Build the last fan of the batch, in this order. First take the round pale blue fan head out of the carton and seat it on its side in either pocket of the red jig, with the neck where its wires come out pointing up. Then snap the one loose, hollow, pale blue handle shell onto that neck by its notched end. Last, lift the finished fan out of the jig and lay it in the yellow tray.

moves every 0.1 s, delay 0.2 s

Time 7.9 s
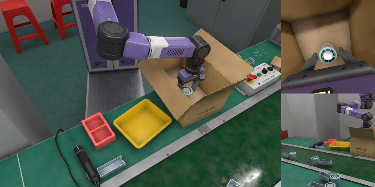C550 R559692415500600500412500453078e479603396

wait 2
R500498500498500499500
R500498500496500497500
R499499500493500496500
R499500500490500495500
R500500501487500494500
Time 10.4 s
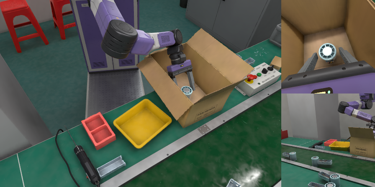C550 R559692415529579446412500453078e485603398

hold
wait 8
R499496501
R499492501
R499485500
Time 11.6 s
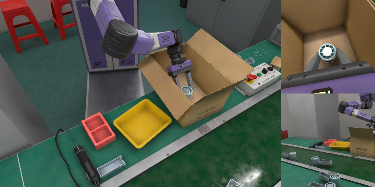C550 R560692415529579446412500453056e485603398

R499478500
R499470500
R500463500
R500457501
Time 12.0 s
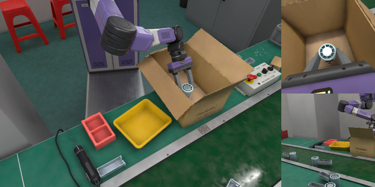C550 R559686415529579446412500453056e484599397

R499452501e492471503
R497452499500501500500
R495455498501502501500
R490461497503503502500
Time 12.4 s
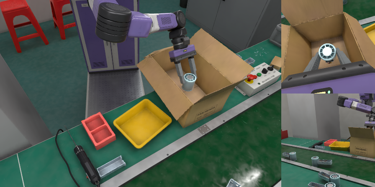C550 R559668415529579446412500453056e481586398

R485469495505505502500
R479479493507507503500
R474486491509509504500
R469493489510511504500
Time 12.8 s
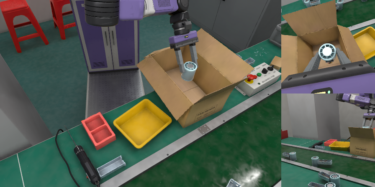C550 R555651414524582448409500458056e473575399

R466498488511512504500
R465500488512513503500e465508496
R465500489513513502500
R465500489513512502500
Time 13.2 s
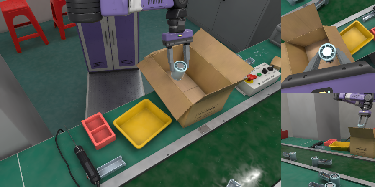C550 R542648409512590459404500472056e460573398

R465500489513512502500
R466500489513512502500
R467499488513512501500
R467499489513512500500
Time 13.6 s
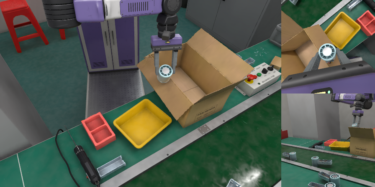C550 R527649404503597477400501492056e443577398

R467499489513513499500
R467499489513513498500
R467500489512512498500
R468502489512512498500
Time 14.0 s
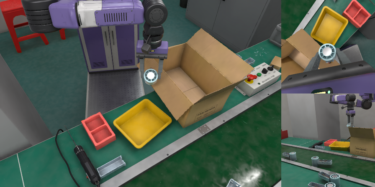C550 R512649398500600497401501511056e427582400

R469505489512512497500
R468508489512512496500
R468510488512512496500
R469512488512512495500
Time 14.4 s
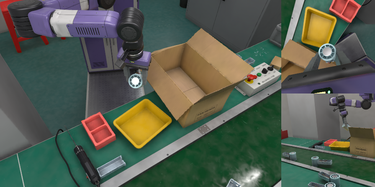C550 R498650393506599516405501530056e412589405

R470514489512512495500
R470516488511513494500
R470516488510513494500
R470516488510512493500
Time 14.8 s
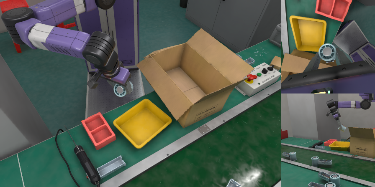C550 R484656388518593532412501547056e400600412

R471516487510512492500
R471515486510512492500
R471515486509512492500
R472516487508512492500
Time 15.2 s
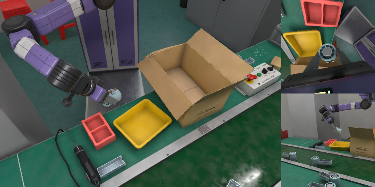C550 R470664382536584541423501564056e392611419

R474516488508511492500
R478517490506509493500
R483518491504507494500
R487518493503506495500
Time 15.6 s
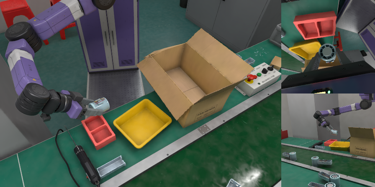C550 R458671375554572544436500577056e388621424

R491517496502504497500
R496515498501502499500
R499512500
R500508501
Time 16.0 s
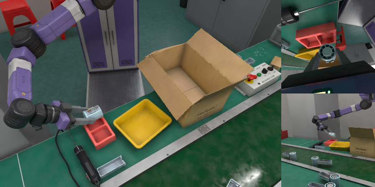C550 R451680372563565543444501583056e389628426

R500504501500500500500
R500501500
hold
hold
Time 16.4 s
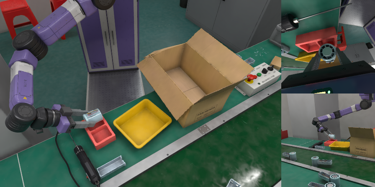C550 R451684372564564542444501583056e390630426

hold
hold
R501499501
R502499501
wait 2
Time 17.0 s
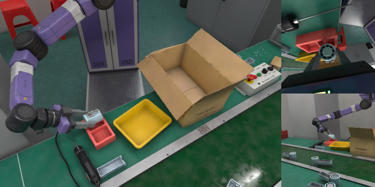C550 R451685372564564542444501583056e390630426

hold
R499501501
R499504502500501500500
R499504502
R500503501
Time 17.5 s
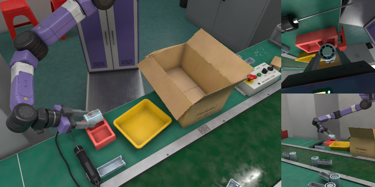C550 R451685372564564542444501583056e390631426

R501502501
hold
R501499501
R501499501
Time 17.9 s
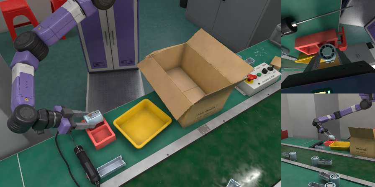C550 R451687372564564542445501583056e390632427

R501499501501500499500
R500499501501500498500
R500500501501500498500
R500501500501500498500
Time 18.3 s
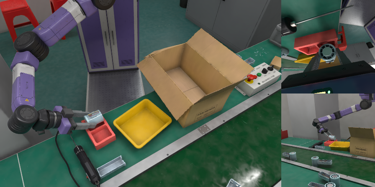C550 R451687373565563542445501583056e390632427

R500501500501500498500
R500501500501500499500
hold
R501500501
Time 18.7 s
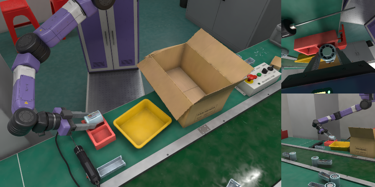C550 R451688373567561543445501583056e391634426

R500499501
hold
hold
R500501500
R500504500
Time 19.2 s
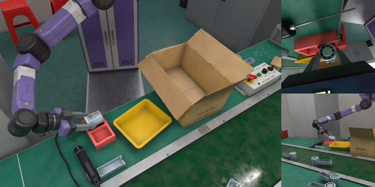C550 R451689373567561544445501583056e391634426

R500505501
R500504501500500500510
hold
hold
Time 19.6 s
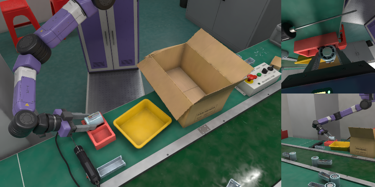C550 R451691373567561544445501583056e392635426

hold
hold
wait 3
R501495501
R503491501499500501500
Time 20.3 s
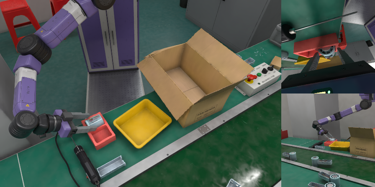C550 R451691373567561544445500583066e392635426

R505486502499500502500
R506481504499500503500
R508480505
R509483506499500501500
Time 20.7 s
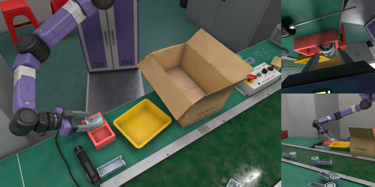C550 R452688373566562543445500583066e391633426

R507488505
R505493504
hold
R501498501
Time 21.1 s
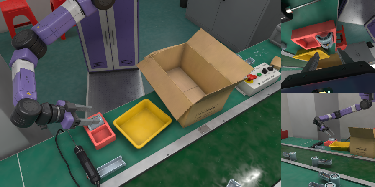C550 R455681375564564542445500583066e388630428

hold
hold
R502500502500499500497
R503502503
R505504505
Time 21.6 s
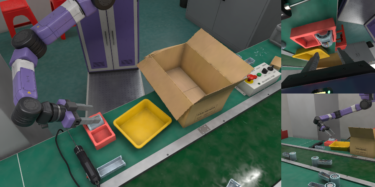C550 R456681375564564542445500583066e388630428

R506506505500500500497
R505507504
R504506503500500500497
R502504502
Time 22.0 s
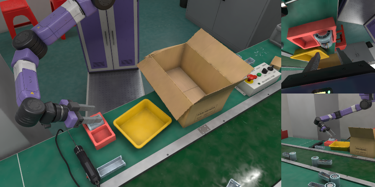C550 R458683377564564543444500583060e388632429

R501503501500500501497
hold
R500499501499500500497
hold
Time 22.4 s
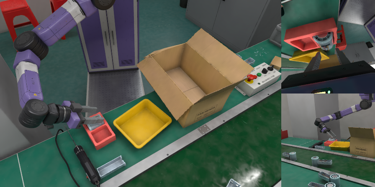C550 R459686378563564543444500583054e389633429

R500499500500500500497
hold
R500498501500500500497
R500498501
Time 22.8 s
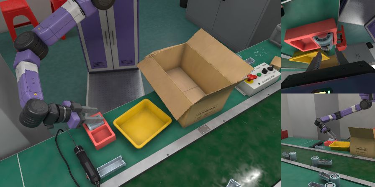C550 R459686378563564543444500583048e388633429

R501499500500500500497
R501499500
R500499501500500500497
hold
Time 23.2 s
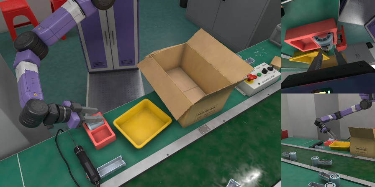C550 R459686378563564543444500583042e388633429

R500498501500500500497
hold
R500499500500500500497
hold
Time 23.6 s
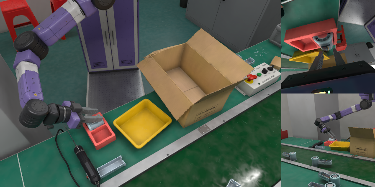C550 R458686378564564543444500583036e388633429

R501499501500500500497
hold
R500499500500500500497
R500499500
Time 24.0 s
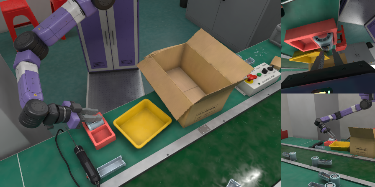C550 R459686378564564543444500583030e388633429

R501498501500500500497
hold
R500499500500500500497
hold
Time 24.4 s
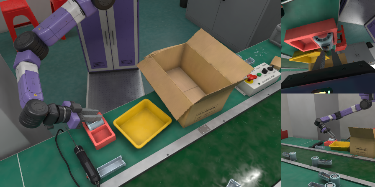C550 R459686378564564543444500583024e388633429

R500499501500500500497
hold
R500498501499500500497
hold
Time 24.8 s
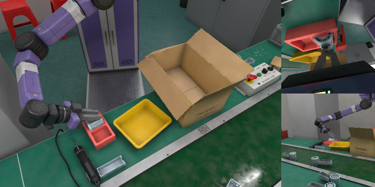C550 R458686378564564543444500583018e389633429

R501499500500500500497
R501499500
R500499501500500500497
hold
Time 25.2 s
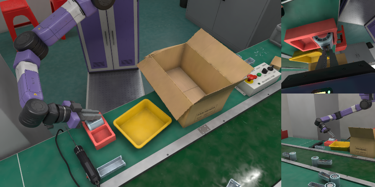C550 R459686378564564543444500583012e388633429

R500499500500500500497
hold
hold
hold
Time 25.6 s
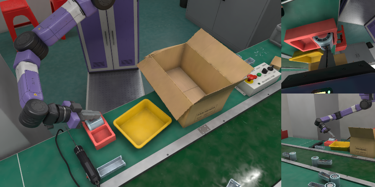C550 R458686378564564543444500583001e388634429

R501498501500500500497
hold
hold
hold
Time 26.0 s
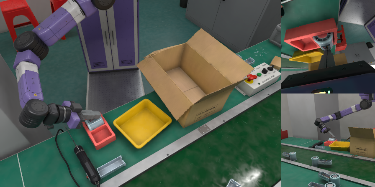C550 R459686378564564543444500583000e388634429

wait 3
R499495500
R498491500
R497487499
R495484497500500501500
R492484495499500502500
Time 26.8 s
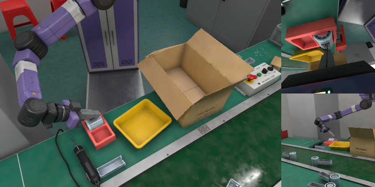C550 R458683378564564543444500583000e388633429

R489485493498500503500
R486488491497500504500
R484493490497500504500
R483498489497500504500
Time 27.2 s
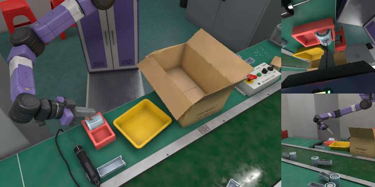C550 R454677375561567542444500583000e387628428

R484503490497500504500
R488506492498500504500
R491507494498500503500
R495504497498500502500
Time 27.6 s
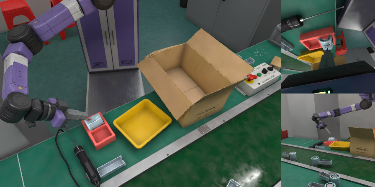C550 R446677370557572538444500583000e387624427

hold
hold
hold
hold
hold
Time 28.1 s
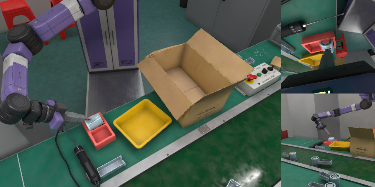C550 R445679369556574537444500583000e387624426

hold
hold
hold
hold
hold
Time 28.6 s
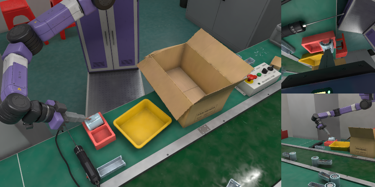C550 R445679369556574537444500583000e387623426

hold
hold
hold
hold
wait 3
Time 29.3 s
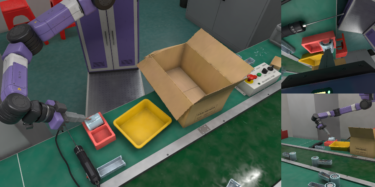C550 R445679369556574537444500583000e387623426

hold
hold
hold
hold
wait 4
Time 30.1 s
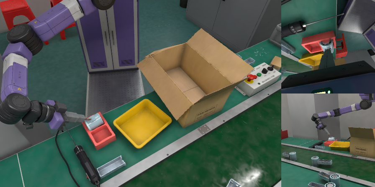C550 R445679369556574537444500583000e387624426

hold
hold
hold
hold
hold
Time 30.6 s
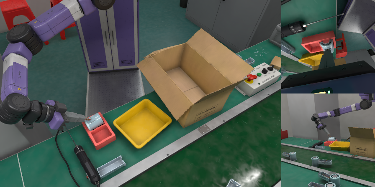C550 R445679369556574537444500583000e387624426

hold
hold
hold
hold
